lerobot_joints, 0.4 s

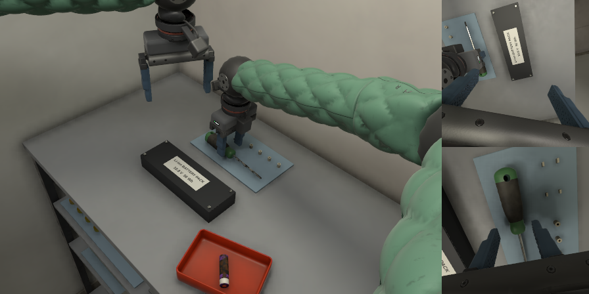R joints 79 30 -102 71 86 -67 -9, 941 -177 45, 4 5 -100, 78 -62 0, 50. L joints 87 18 -91 84 86 -88 -87, 844 -74 263, 0 0 -100, -44 90 0, 108. Torso joints 841. Base. Camera 208 -236 698, 74 8 -67, 14 -99 4
{"right_j1.pos": 79.0, "right_j2.pos": 29.6, "right_j3.pos": -101.7, "right_j4.pos": 70.7, "right_j5.pos": 86.4, "right_j6.pos": -66.7, "right_j7.pos": -9.0, "right_grip.pos": 46, "left_j1.pos": 86.9, "left_j2.pos": 17.5, "left_j3.pos": -91.0, "left_j4.pos": 84.2, "left_j5.pos": 86.4, "left_j6.pos": -87.6, "left_j7.pos": -87.4, "left_grip.pos": 98, "t1.pos": 841.5, "forward.pos": 0.0, "left.pos": 0.0, "turn_left.pos": 0.0}

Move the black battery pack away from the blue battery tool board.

{"right_j1.pos": 83.6, "right_j2.pos": 36.4, "right_j3.pos": -101.9, "right_j4.pos": 79.5, "right_j5.pos": 87.7, "right_j6.pos": -69.6, "right_j7.pos": -7.7, "right_grip.pos": 46, "left_j1.pos": 81.0, "left_j2.pos": 16.1, "left_j3.pos": -94.2, "left_j4.pos": 82.2, "left_j5.pos": 81.6, "left_j6.pos": -82.1, "left_j7.pos": -65.2, "left_grip.pos": 100, "t1.pos": 842.8, "forward.pos": 0.0, "left.pos": -0.1, "turn_left.pos": 0.0}
